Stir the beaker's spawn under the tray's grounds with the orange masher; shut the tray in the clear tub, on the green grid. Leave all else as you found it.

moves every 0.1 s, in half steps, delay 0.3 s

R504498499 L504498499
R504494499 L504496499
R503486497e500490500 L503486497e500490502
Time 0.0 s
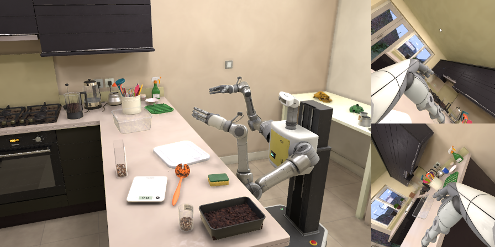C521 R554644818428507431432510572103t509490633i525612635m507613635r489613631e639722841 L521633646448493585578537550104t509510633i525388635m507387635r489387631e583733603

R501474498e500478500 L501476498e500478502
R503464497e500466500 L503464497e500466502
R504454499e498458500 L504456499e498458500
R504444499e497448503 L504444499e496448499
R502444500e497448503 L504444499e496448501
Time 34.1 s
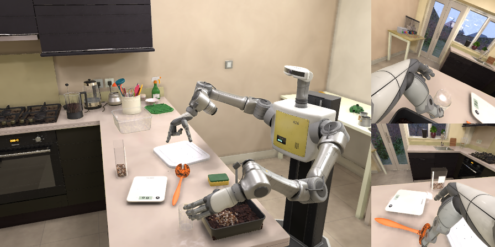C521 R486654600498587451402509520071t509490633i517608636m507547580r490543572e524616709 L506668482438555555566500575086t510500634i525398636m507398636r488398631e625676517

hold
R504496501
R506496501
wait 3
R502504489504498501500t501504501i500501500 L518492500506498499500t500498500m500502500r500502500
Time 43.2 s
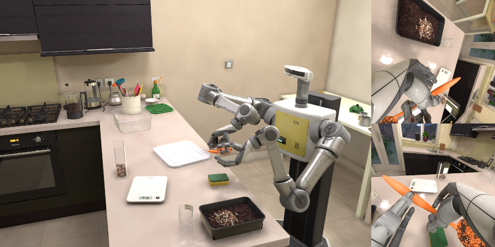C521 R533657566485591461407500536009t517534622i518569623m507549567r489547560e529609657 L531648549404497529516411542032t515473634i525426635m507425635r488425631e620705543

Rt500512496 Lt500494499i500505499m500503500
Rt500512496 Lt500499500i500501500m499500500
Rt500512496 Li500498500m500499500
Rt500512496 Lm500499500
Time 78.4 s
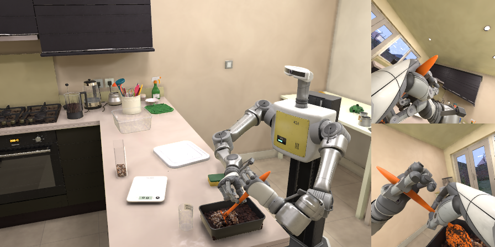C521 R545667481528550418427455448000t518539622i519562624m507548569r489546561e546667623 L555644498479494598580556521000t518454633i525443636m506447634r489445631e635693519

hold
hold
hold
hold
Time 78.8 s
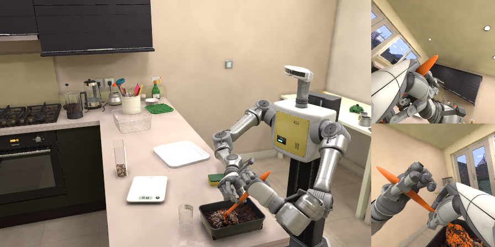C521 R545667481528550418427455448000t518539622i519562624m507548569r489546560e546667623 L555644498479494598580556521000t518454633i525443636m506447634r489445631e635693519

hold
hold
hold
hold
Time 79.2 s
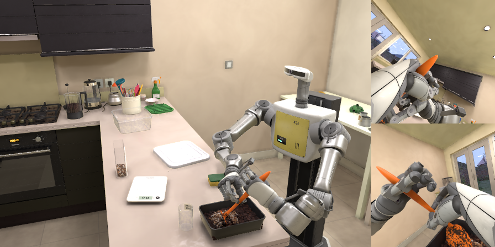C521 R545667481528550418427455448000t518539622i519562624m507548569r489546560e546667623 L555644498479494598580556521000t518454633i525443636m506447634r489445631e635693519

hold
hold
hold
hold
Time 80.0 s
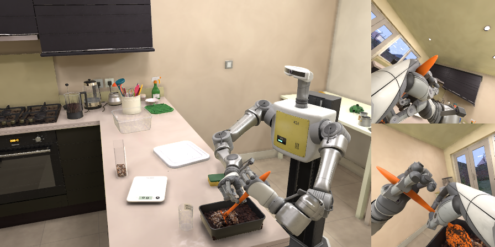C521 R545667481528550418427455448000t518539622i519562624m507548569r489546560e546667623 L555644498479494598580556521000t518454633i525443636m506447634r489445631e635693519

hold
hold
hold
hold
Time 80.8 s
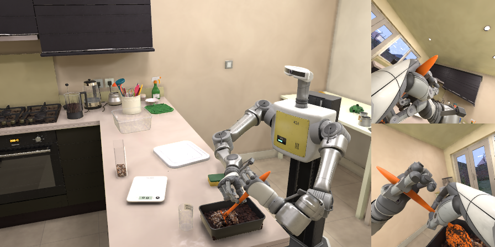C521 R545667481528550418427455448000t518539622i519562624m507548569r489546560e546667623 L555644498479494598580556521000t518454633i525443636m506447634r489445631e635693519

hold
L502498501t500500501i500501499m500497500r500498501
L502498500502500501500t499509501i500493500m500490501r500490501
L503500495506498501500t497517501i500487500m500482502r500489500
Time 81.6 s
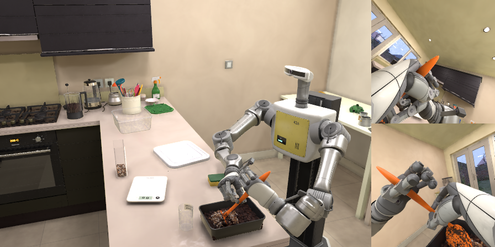C521 R545667481528550418427455448000t518539622i519562624m507548569r489546560e546667623 L555644497478492597580556522009t516462634i525437635m507437635r489437632e635693519

L502502489509498502500
L503504487509498502500
L505504485511498504500
L506506480515496503500
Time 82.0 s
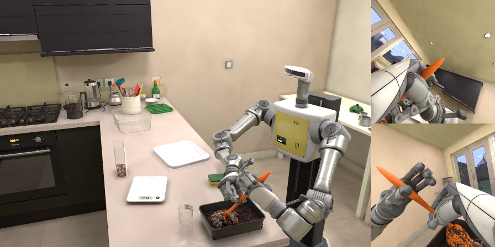C521 R545667481528550418427455448000t518539622i519562624m507548569r489546560e546667623 L555645494477486596579555527031t515473634i525426635m507426635r489425631e635694519

L505508476517496502500
L506508474519496502500
L506508472519496504500
L507508470522494505500
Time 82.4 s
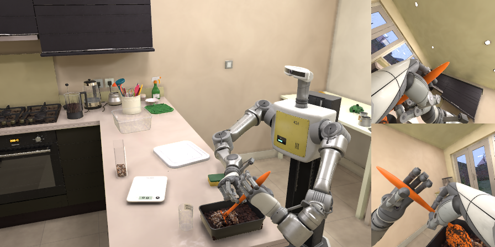C521 R545667481528550418427455448000t518539622i519562624m507548569r489546560e546667623 L556646490476478594578554533031t515473634i525426635m507426635r489425631e635695520

L506508472522494505500
L505506478517496502500
L504502489511498502500
L503498497
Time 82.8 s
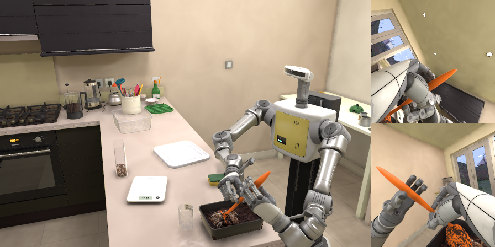C521 R545667481528550418427455448000t518539622i519562624m507548569r489546560e546667623 L557648483474464590575550542031t515473634i525426635m507426635r489425631e635696521

hold
hold
hold
hold
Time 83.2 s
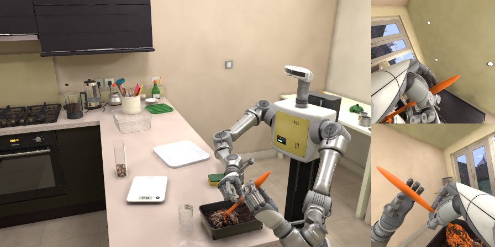C521 R545667481528550418427455448000t518539622i519562624m507548569r489546560e546667623 L557649479472456585574547548031t515473634i525426635m507426635r489425631e635697522

hold
hold
L501496506
hold
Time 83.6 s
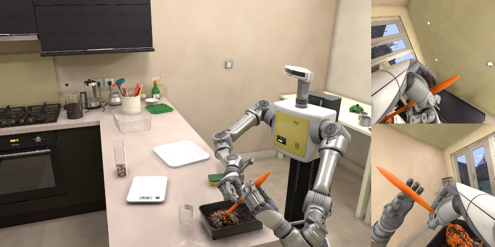C521 R545667481528550418427455448000t518539622i519562624m507548569r489546560e546667623 L557649479472456585574547548031t515473634i525426635m507426635r489425631e635697522

hold
L501496504
hold
hold
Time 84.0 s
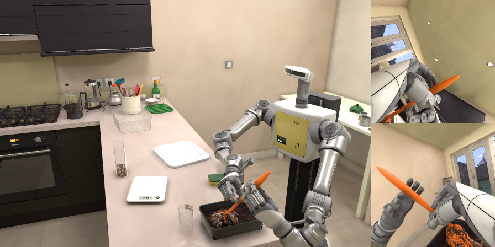C521 R545667481528550418427455448000t518539622i519562624m507548569r489546560e546667623 L557649479472456586574548548031t515473634i525426635m507426635r489425631e635698522

hold
hold
hold
Lt501497500i500503500m500503500r500503500
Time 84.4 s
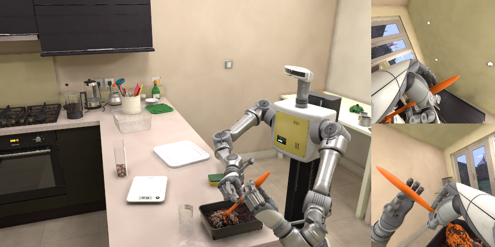C521 R545667481528550418427455448000t518539622i519562624m507548569r489546560e546667623 L557649479472456586574547548031t515473634i525426635m507426635r489425631e635697522

Lt501495500i500505500m500505500r500505500
Lt501495500m500505500r500505500
Lt501496500i500505500m500505500r500505500
Lt501497500i500505500m500505500r500505500
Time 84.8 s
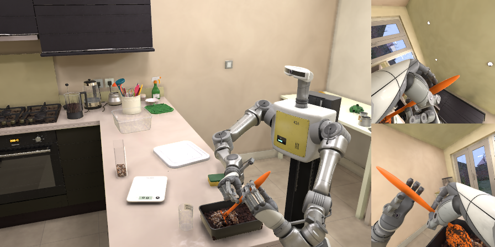C521 R545667481528550418427455448000t518539622i519562624m507548569r489546560e546667623 L557649479472456586574548548030t515472634i525427635m507427635r489425631e635697522

Lt501497500i500505500m500505500r500505500
Lt501496500i500505500m500505500r500505500
Li500505500m500505500r500505500
Lt500501500i500505500m500505500r500505500
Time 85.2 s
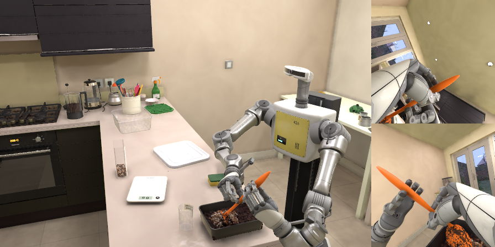C521 R545667481528550418427455448000t518539622i519562624m507548569r489546560e546667623 L557649479472456586574548548017t516467634i525433635m507434635r489432631e635697522

Lt501494499i499503499m500502499r500506500
Lt502477492i498510495m500505497
Lt505462483i497517492m499508495r500506498
Lt505459479i497521490m499511494r500509496
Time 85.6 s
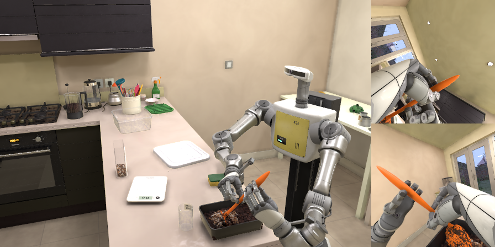C521 R545667481528550418427455448000t518539622i519562624m507548569r489546560e546667623 L557649479472456586574548548012t516466635i525438636m507439636r489438632e635698522

Lt505461480
Lt505462481i499522490
Lt504463481i502523489m500512494
Lt504463481
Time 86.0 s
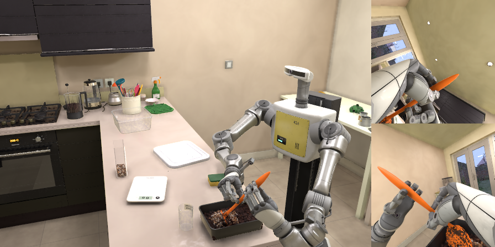C521 R545667481528550418427455448000t518539622i519562624m507548569r489546560e546667623 L557649479472456586574548548007t516462634i522439635m506439635r488440632e635697522

Lt504463481i499523489
Lt504462481i494521490r501509496
Lt504462481m499511495
Lt504462481i492519491
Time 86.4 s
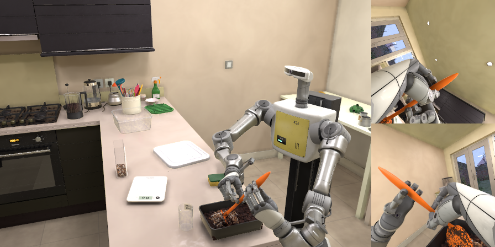C521 R545667481528550418427455448000t518539622i519562624m507548569r489546560e546667623 L557649479472456586573548548007t517462633i527439635m507439635r488440632e635697522

Lt504461481
Lt504461480
Lt504462481i495521490
Lt504462481
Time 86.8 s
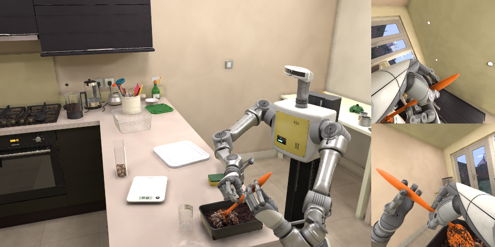C521 R545667481528550418427455448000t518539622i519562624m507548569r489546560e546667623 L557649479472456586574547548006t516463634i530440635m507440634r489440632e635697522

Lt504462481
Lt504462481
Lt504462481
Lt504462481
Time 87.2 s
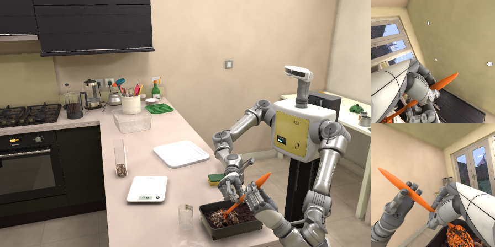C521 R545667481528550418427455448000t518539622i519562624m507548569r489546560e546667623 L557649479472456586573548548006t517462633i520439635m507440635r489440632e635697522

Lt503462481r500509496
Lt503463481i502522490
Lt503463481
Lt503462481
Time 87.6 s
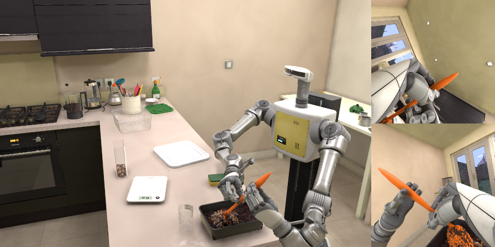C521 R545667481528550418427455448000t518539622i519562624m507548569r489546560e546667623 L557649479472456586573548548006t517462633i519439635m507440635r489441632e635697522

Lt502463481
Lt502463481
Lt502463481
Lt502463481
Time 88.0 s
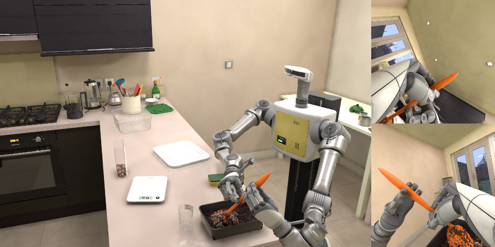C521 R545667481528550418427455448000t518539622i519562624m507548569r489546560e546667623 L557649479472456586573548548006t517462633i520440635m507440635r488441632e635697522

Lt502463481
Lt501463481
Lt501463481
Lt501463481
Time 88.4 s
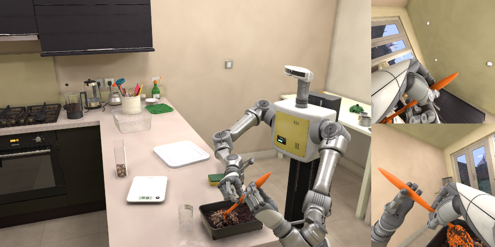C521 R545667481528550418427455448000t518539622i519562624m507548569r489546560e546667623 L557649479472456586573548548006t517462633i520440635m507440635r488441632e635697522

Lt501463481
Lt500463481
Lt500463481i501522489
Lt500463481
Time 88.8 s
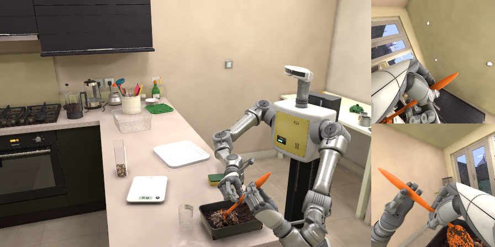C521 R545667481528550418427455448000t518539622i519562624m507548569r489546560e546667623 L557649479472456586573548548006t517462633i520440635m507440635r488441632e635697522

Lt500463482i500520491
Lt500463481i496516493
Lt500462481i494512495r500509495
Lt500462481i493511495
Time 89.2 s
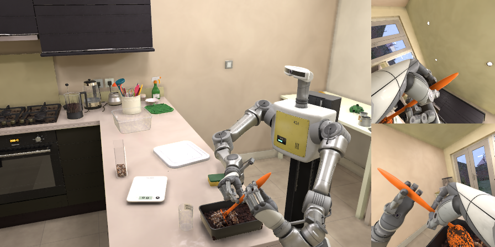C521 R545667481528550418427455448000t518539622i519562624m507548569r489546560e546667623 L557649479472456586573548548006t517462633i526440635m507440635r488441632e635697522

Lt500463482i495516493
Lt500464482i495517492r501509496
Lt500464482i495518492
Lt499464482
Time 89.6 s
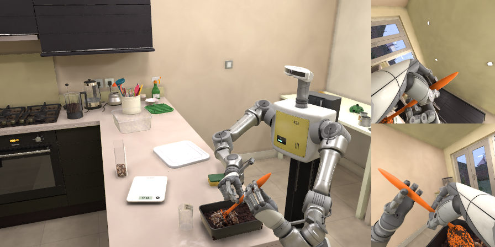C521 R545667481528550418427455448000t518539622i519562624m507548569r489546560e546667623 L557649479472456586573548548006t517461633i527439635m507440635r488440631e635697522

Lt499464482
Lt499464482
Lt499464482
Lt499464482
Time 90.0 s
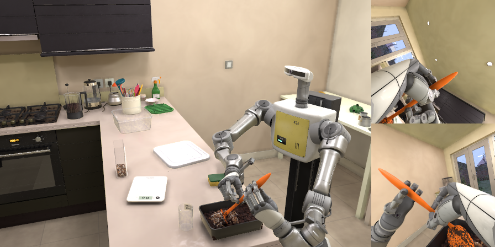C521 R545667481528550418427455448000t518539622i519562624m507548569r489546560e546667623 L557649479472456586573548548006t517461633i525439635m507440635r488440631e635697522

Lt499464482i496519492
Lt499477491i498511495m499507497r500505498
Lt500496499i500502500m500501500r500501500
Lt500501500i501499500m500499500r500499500
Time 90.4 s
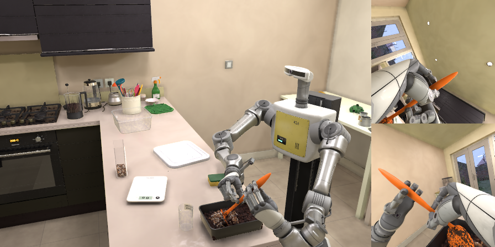C521 R545667481528550418427455448000t518539622i519562624m507548569r489546560e546667623 L557649479472456586573548548006t517461633i525439635m507440635r488440631e635697522

hold
Lt500500499i500499499m500499499r500499499
Li500499500
Lt500503500i500496500m500496500r500496500
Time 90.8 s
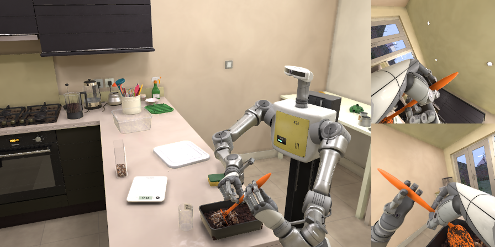C521 R545667481528550418427455448000t518539622i519562624m507548569r489546560e546667623 L557649479472456586573548548009t516463634i526438636m507439635r488439632e635697522

Lt499507500i500492500m500492500r500490500
Lt499507501i499492500m500492501
Lt499504501
hold
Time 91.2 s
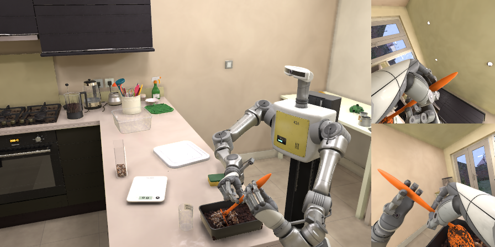C521 R545667481528550418427455448000t518539622i519562624m507548569r489546560e546667623 L557649479472456586574548548012t516465633i526436635m507437635r488437631e635698522

Lt500499500m500499500
hold
Lr501500500
hold
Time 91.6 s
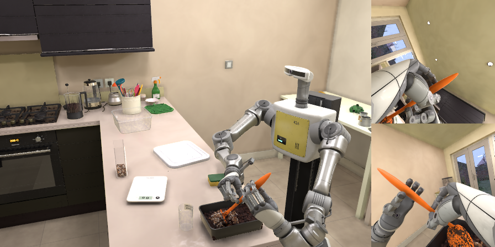C521 R545667481528550418427455448000t518539622i519562624m507548569r489546560e546667623 L557649479472456586574548548026t515471634i525428635m507429635r488428631e635697522

hold
L500498502
L501500498
L503500497
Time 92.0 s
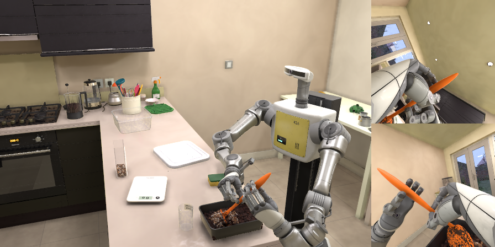C521 R545667481528550418427455448000t518539622i519562624m507548569r489546560e546667623 L557649479472456586574548548026t515470634i525428635m507428635r489428631e635697522

L504500499
hold
hold
hold
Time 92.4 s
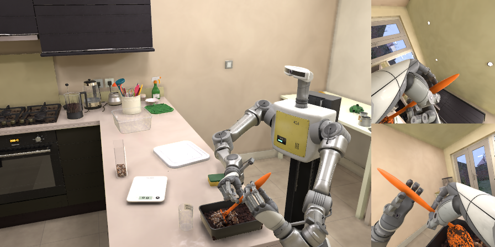C521 R545667481528550418427455448000t518539622i519562624m507548569r489546560e546667623 L557649478472456585574547548026t515470634i525428635m507428635r489428631e635697521

hold
hold
Lm500501500
L502498501r500502500
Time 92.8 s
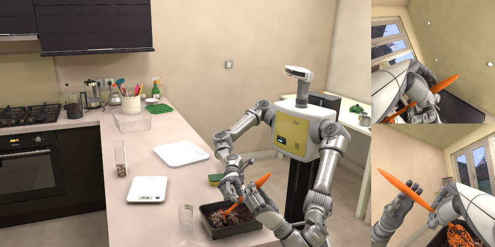C521 R545667481528550418427455448000t518539622i519562624m507548569r489546560e546667623 L557649478472456586574548548026t515470634i525428635m507428635r489428631e635697521

Lt500493498i500504499m500502499
Lt500499500i500501500m500501500r500501500
Lt500499500r500501500
Lt500490498i499505499m500503499
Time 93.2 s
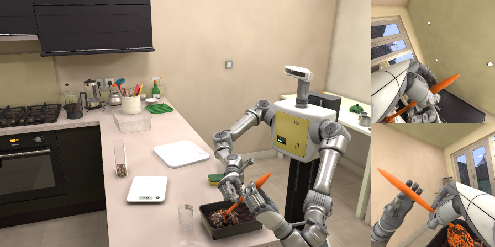C521 R545667481528550418427455448000t518539622i519562624m507548569r489546560e546667623 L557649478472456586574547548025t515470634i525428635m507429635r489429631e635696521

Lt500501501i500501500m500501500
Lt500500501i500503500m500503500r500503500
Lt499505501i501502501m500504501r500504500
Li500503500r500504500
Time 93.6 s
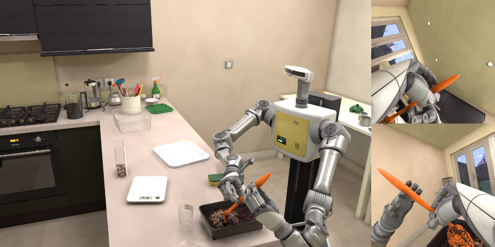C521 R545667481528550418427455448000t518539622i519562624m507548569r489546560e546667623 L558649477472456586574548548019t516466633i525431635m507431635r489430631e635696521

Li500504500m500505500r500504500
Lt500501500i500505500m500506500r500504500
Lm500506500r500504500
Li500505500m500501499r500504500
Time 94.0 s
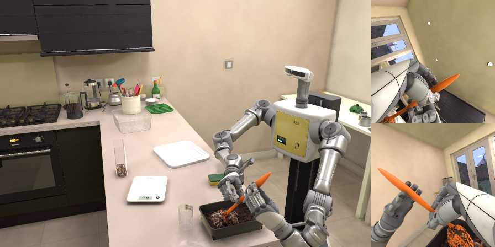C521 R545667481528550418427455448000t518539622i519562624m507548569r489546560e546667623 L558649477472456586574548548017t516468634i525434635m507435636r489434631e635696521

Li500505500r500504500
Lt500498500i500503500m500502499r500505500
Lt502483495i498507496m499506498r500506500
Lt504468488i497515492m499510496r500504498
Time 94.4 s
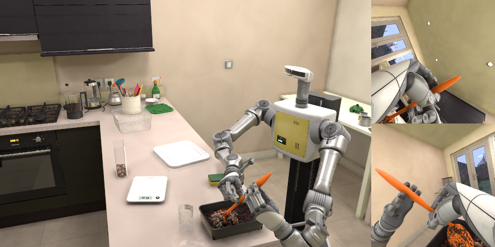C521 R545667481528550418427455448000t518539622i519562624m507548569r489546560e546667623 L558649477472456586574548548014t515469634i525439636m507440636r489439631e635696521

Lt505458480i496520489m499512494r500507497
Lt505460481r500508496
Lt505460481i496520490m499513494r500507497
Lt505461482i496521490
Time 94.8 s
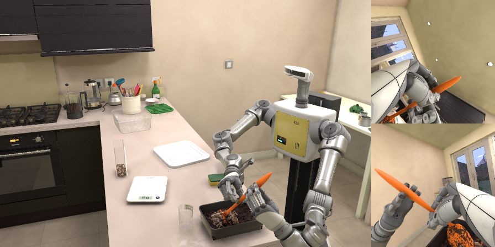C521 R545667481528550418427455448000t518539622i519562624m507548569r489546560e546668623 L558649477472456586574548548010t516467634i525442635m506441635r489442632e635696521

Lt504461482
Lt504461482
Lt504461481
Lt504461481
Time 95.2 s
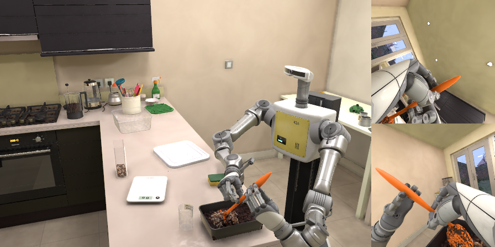C521 R545667481528550418427455448000t518539622i519562624m507548569r489546560e546668623 L558649477472456586573548548009t516466634i523442635m505441635r489441632e635696521

Lt504461481r500508497
Lt504461482
Lt504461482
Lt504461482m501513493r500508496
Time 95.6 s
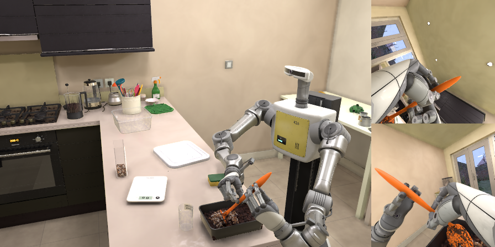C521 R545667481528550418427455448000t518539622i519562624m507548569r489546560e546667623 L558649477472456586573548548009t516466634i525442635m505441635r489442632e635696521

Lt504461482i495520490
Lt502470489i496515493m500510495r500506497
Lt500489497i498505498m499504498r500502499
Lt500500499i500499500m498500500r500499500
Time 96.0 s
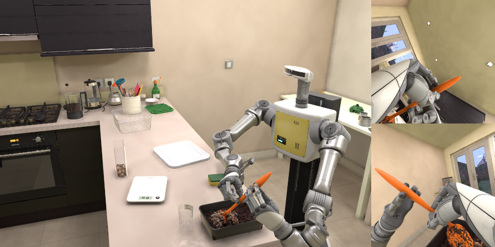C521 R545667481528550418427455448000t518539622i519562624m507548569r489546560e546667623 L558649477472456586573548548009t516467634i525442635m506441635r489442632e635696521

Lt500500499i501499500m499499500
Lt500500499m499499500r500499500
Li500499500m500499500r500499500
Lt500502500i500497500m500497500r500497500
